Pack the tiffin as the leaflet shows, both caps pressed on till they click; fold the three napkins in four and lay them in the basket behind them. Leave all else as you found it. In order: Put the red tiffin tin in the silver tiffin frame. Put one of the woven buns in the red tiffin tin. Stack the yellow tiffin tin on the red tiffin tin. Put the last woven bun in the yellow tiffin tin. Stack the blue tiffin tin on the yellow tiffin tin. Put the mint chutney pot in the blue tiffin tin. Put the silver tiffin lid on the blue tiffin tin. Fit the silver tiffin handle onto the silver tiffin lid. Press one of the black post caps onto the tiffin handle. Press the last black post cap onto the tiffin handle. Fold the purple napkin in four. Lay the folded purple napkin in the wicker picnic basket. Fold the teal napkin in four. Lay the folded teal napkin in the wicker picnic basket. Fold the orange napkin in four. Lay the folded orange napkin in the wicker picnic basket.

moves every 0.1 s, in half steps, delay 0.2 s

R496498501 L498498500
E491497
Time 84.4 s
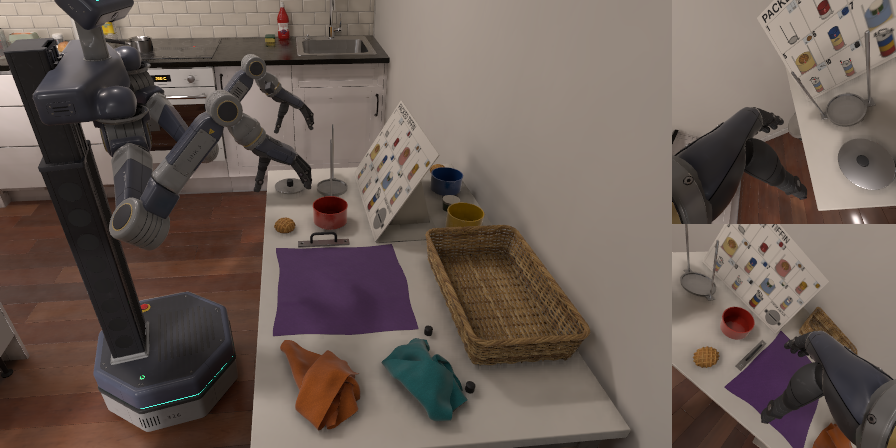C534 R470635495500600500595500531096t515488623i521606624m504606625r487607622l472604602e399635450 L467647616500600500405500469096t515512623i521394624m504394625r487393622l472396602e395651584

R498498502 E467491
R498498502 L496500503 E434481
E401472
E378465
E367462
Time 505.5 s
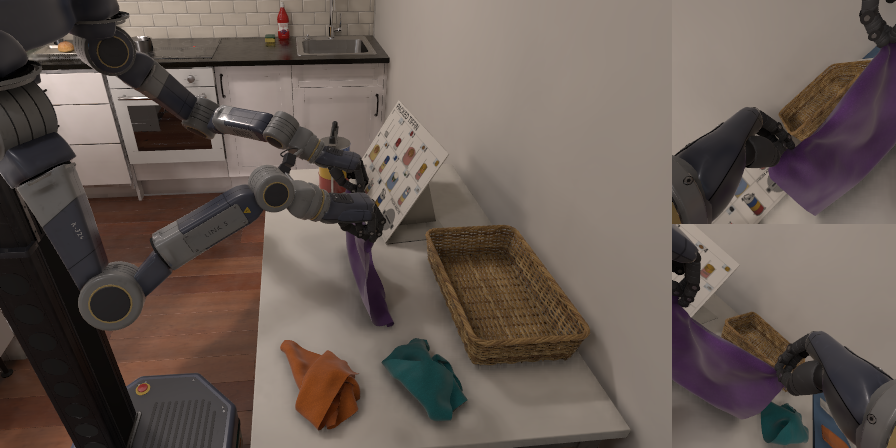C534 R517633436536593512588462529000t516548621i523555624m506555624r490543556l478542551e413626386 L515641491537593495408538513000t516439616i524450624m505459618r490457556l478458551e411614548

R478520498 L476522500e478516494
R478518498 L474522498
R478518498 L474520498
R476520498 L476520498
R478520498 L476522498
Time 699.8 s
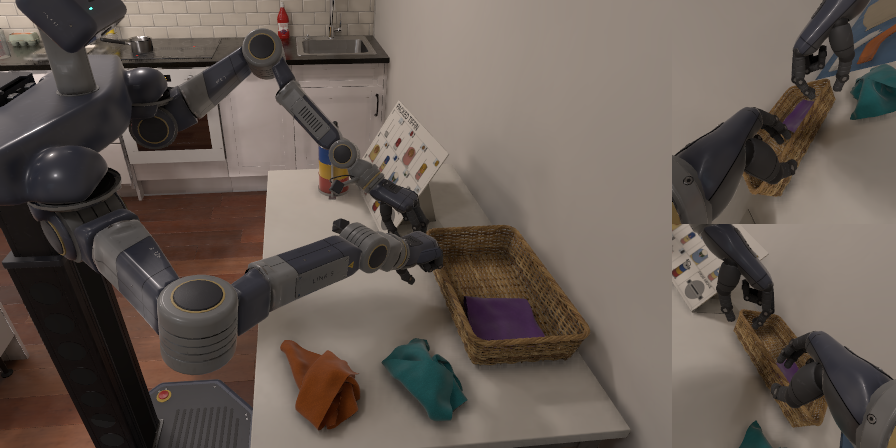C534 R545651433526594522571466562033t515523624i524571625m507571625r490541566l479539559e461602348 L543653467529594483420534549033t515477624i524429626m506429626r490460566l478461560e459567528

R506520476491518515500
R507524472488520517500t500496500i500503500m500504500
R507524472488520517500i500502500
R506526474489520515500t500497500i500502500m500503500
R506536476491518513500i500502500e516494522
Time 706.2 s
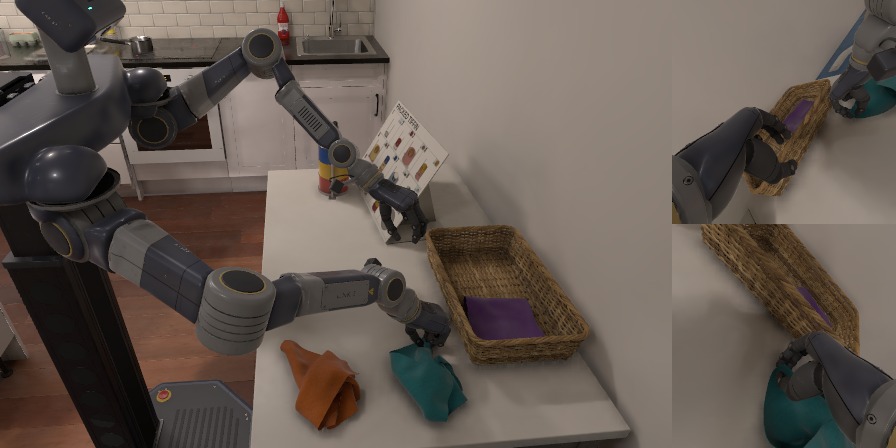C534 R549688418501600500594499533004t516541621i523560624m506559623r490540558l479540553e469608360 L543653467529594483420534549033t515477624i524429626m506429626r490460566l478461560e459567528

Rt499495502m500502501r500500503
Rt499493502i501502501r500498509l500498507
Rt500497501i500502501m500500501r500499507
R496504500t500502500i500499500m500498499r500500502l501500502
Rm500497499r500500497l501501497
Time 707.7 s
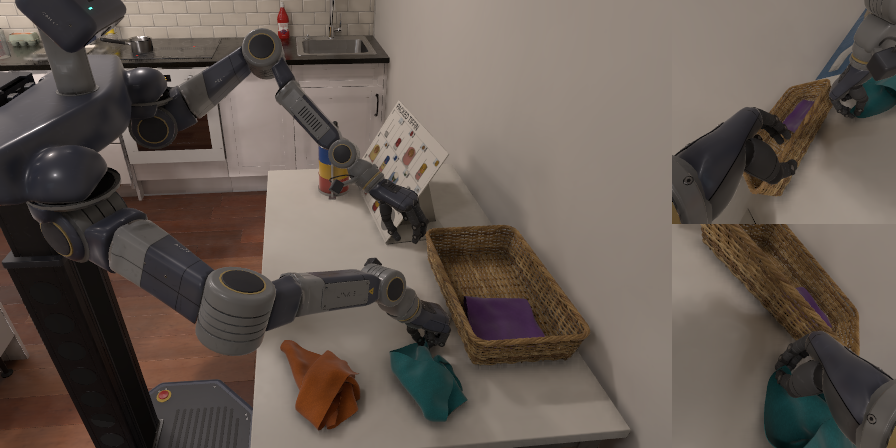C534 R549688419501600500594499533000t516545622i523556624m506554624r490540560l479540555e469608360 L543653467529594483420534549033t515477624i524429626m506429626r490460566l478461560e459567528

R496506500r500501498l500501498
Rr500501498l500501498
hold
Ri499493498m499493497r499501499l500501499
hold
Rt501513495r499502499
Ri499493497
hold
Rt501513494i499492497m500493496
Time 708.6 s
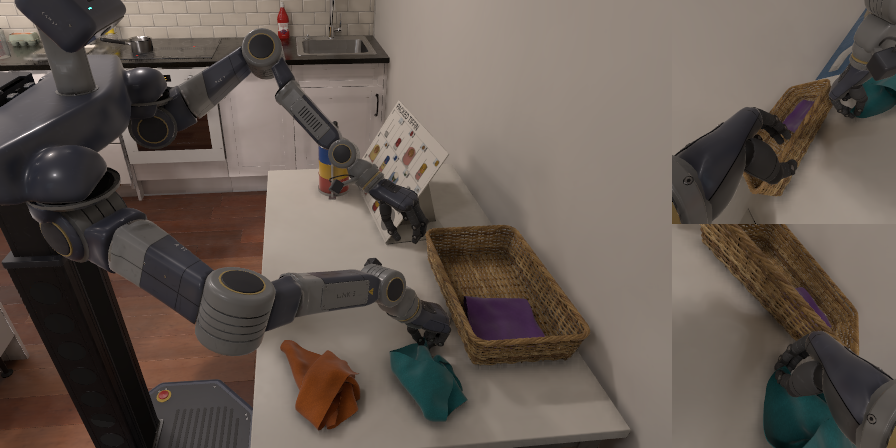C534 R549688418502600500594498533000t516545622i523556624m506554624r489543556l478542551e469608360 L543653467529594483420534549033t515477624i524429626m506429626r490460566l478461560e459567528

R496506502
hold
hold
Rm499493497
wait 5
R496496502500500500500
R494490501
R494474501
R494458499502498498500
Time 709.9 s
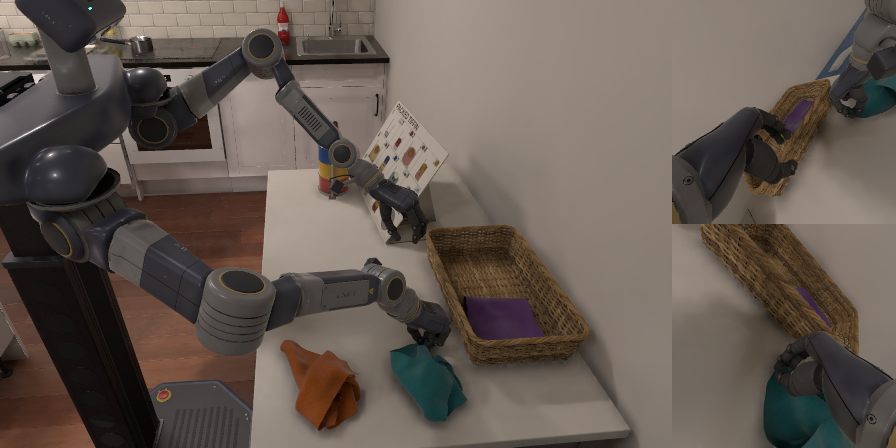C534 R549687418501600500594499533000t517545622i524555624m506553624r489543556l478542551e469608360 L543653467529594483420534549033t515477624i524429626m506429626r490460566l478461560e459567528

R494444499503498494500
R494440499503500494500e495468488
R494438501503500492500e491462485
R492438499503500492500
R492438499503500490500
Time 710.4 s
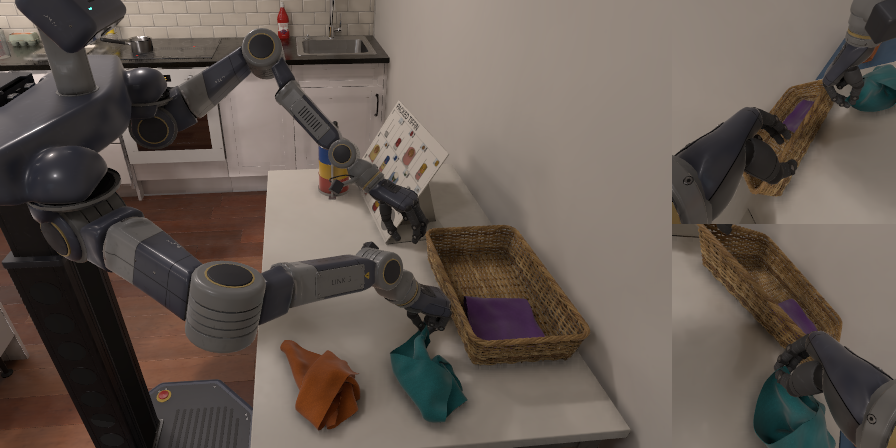C534 R549675418505600502594494534000t517545622i524555624m506553624r489543556l478542551e467602356 L543653467529594483420534549033t515477624i524429626m506429626r490460566l478461560e459567528

R492440499503500490500
R494438501505500490500
R494438501505500490500e489474489
R492438499503500490500e487468489
R492438499503500490500e487474489
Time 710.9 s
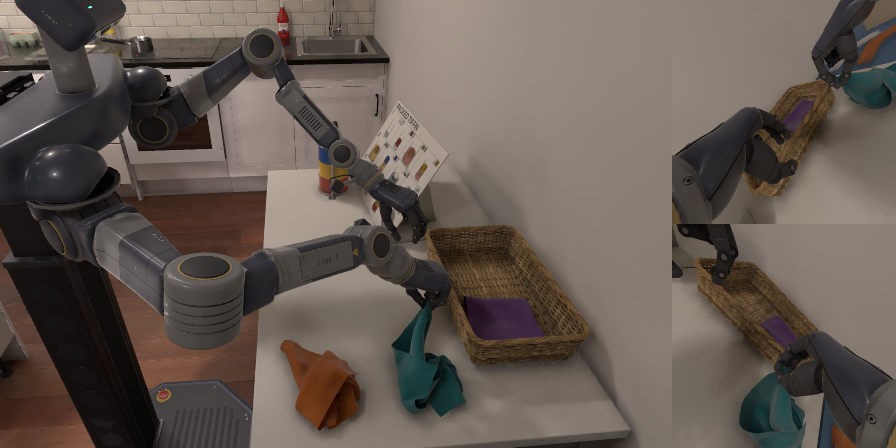C534 R548658418514599506593485533000t517545622i524555624m506553624r489543556l478542551e463595351 L543653467529594483420534549033t515477624i524429626m506429626r490460566l478461560e459567528

R494438499503500492500e489478491
R494440501503498492500e489476493
R492440501503498490500e487474493
R492438503505500490500e487482491
R491438505505500490500e489500489
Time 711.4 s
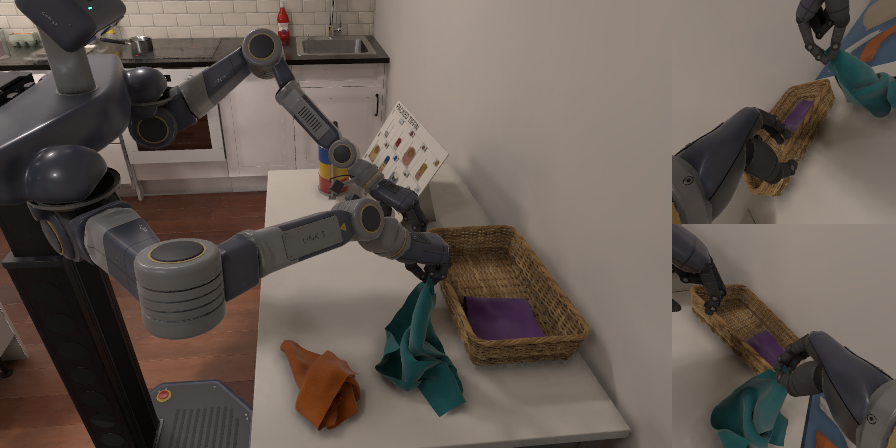C534 R547641418523597508591476534000t517545622i524555624m506553624r489543556l478542551e459587347 L543653467529594483420534549033t515477624i524429626m506429626r490460566l478461560e459567528

R494440503503500490500e493508491
R493442505503500490500e495506493
R493440507503500490500e498512496
R491438511503500490500e500508498
R491440511503500490500e502508500
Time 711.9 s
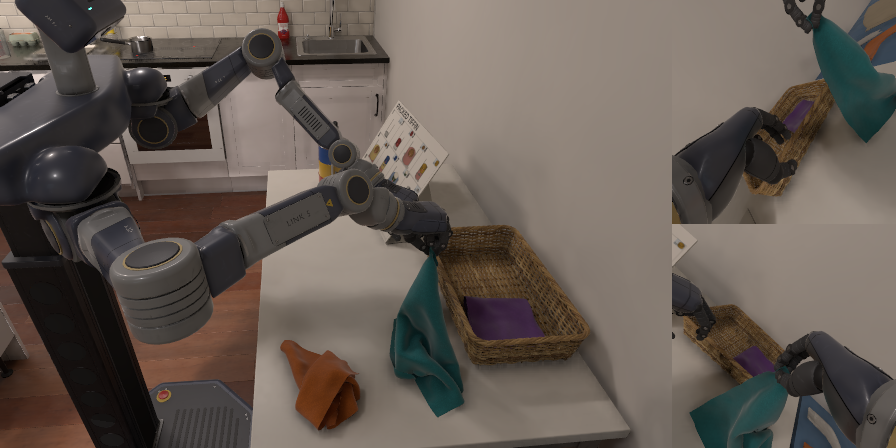C534 R546625419532594512588466532000t517545622i524555624m506553624r489543556l478542551e455585344 L543653467529594483420534549033t515477624i524429626m506429626r490460566l478461560e459567528

R493440511503500490500e506512503
R491440511505500492500
R491438511505500490500
R493440511503500490500e509508507
R493440511503500490500e511508509
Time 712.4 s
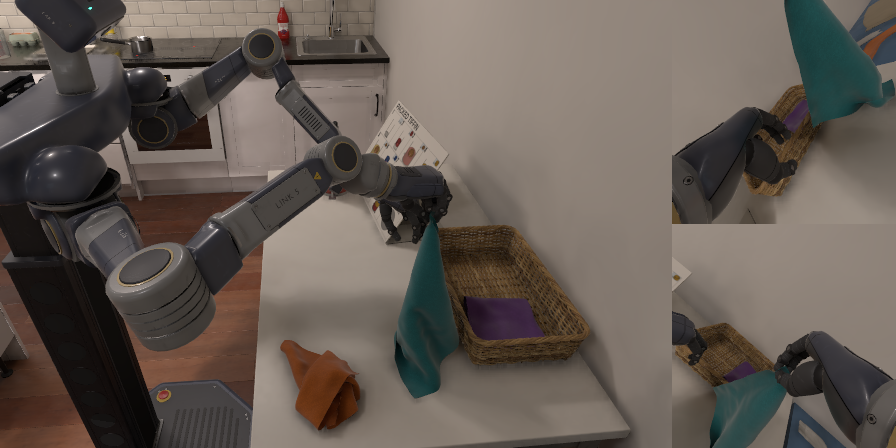C534 R544608422540591515585458531000t517545622i524555624m506553624r489543556l478542551e455587343 L543653467529594483420534549033t515477624i524429626m506429626r490460566l478461560e459567528

R493440511503500490500e513508511
R493440511503500490500e515508513
R493442509503500492500e511498511
R491446509503500492500e507492509
R491452511503500492500e511500511
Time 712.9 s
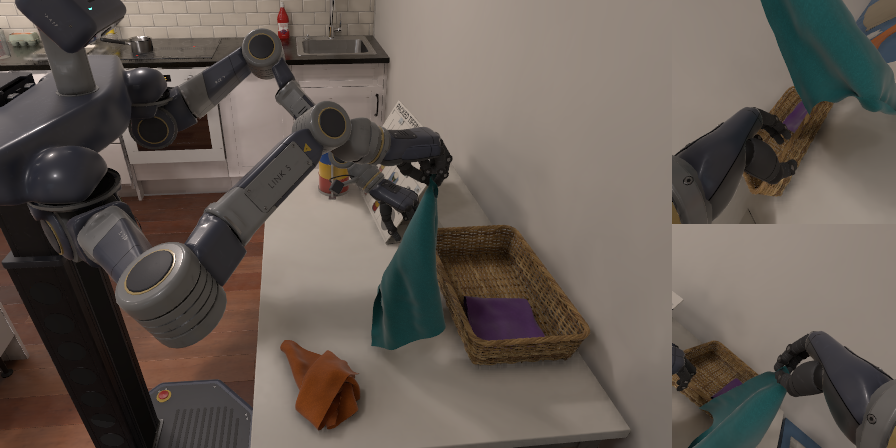C534 R543592425547586517581449530000t517545622i524555624m505553624r489543556l478542551e457588345 L543653467529594483420534549033t515477624i524429626m506429626r490460566l478461560e459567528

R493468507503500494500e513510511
R498480504e511512509
R498490502500500498500e507506507
Re504506502
hold
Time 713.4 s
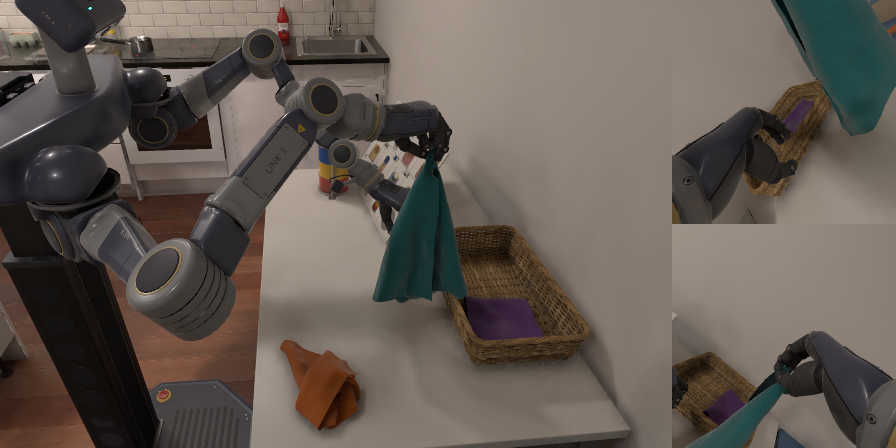C534 R543583426551584519579445529000t517545622i524555624m505553624r489543556l478542551e459588347 L543653467529594483420534549033t515477624i524429626m506429626r490460566l478461560e459567528

hold
hold
hold
hold
R498498504
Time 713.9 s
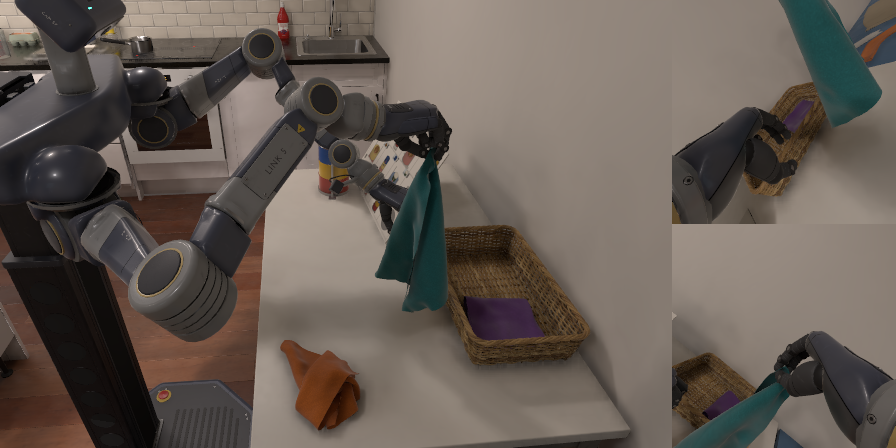C534 R543583426552583519578445529000t517545622i524555624m505553624r489543556l478542551e459589347 L543653467529594483420534549033t515477624i524429626m506429626r490460566l478461560e459567528

hold
hold
hold
hold
hold
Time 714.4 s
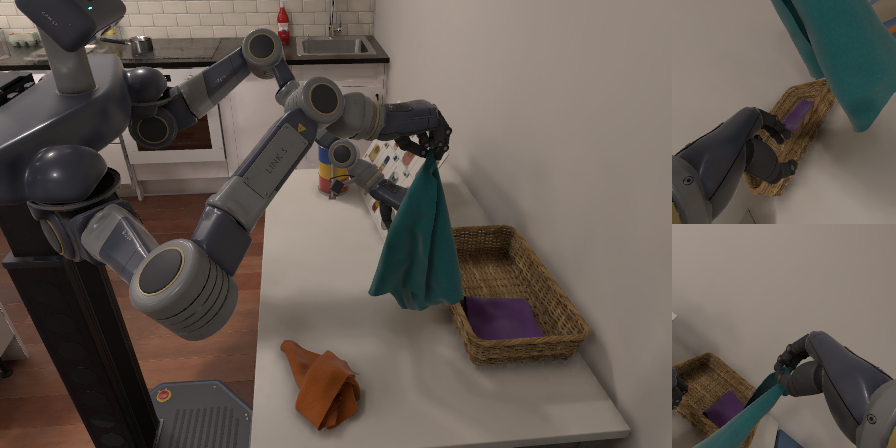C534 R543583427552583519578445529000t517545622i524555624m505553624r489543556l478542551e459588348 L543653467529594483420534549033t515477624i524429626m506429626r490460566l478461560e459567528

hold
hold
hold
hold
hold
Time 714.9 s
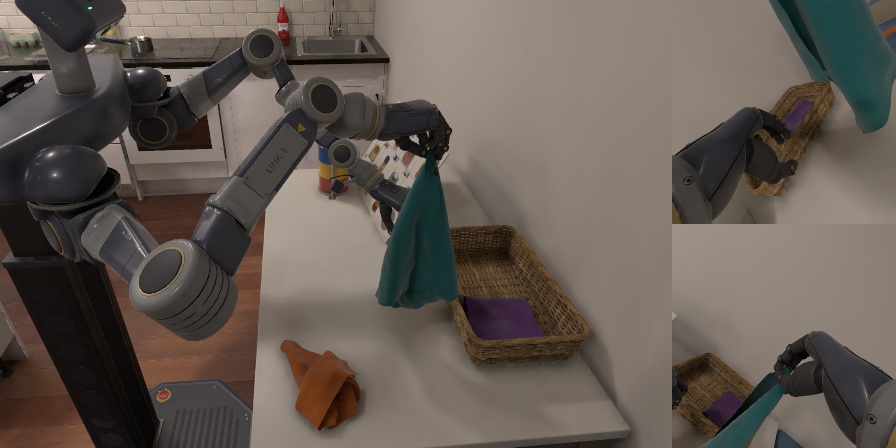C534 R543583427552583519578445529000t517545622i524555624m505553624r489543556l478542551e459588348 L543653467529594483420534549033t515477624i524429626m506429626r490460566l478461560e459567528

hold
hold
hold
hold
hold
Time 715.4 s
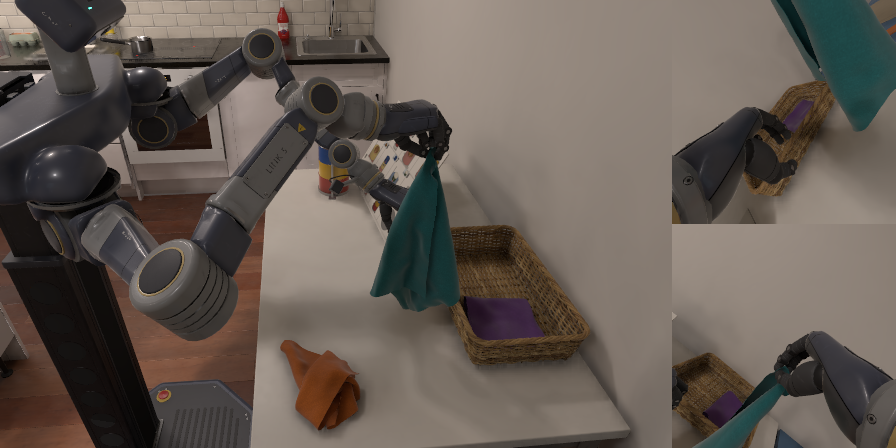C534 R543583427552583519578445529000t517545622i524555624m505553624r489543556l478542551e459588348 L543653467529594483420534549033t515477624i524429626m506429626r490460566l478461560e459567528

hold
hold
hold
hold
hold
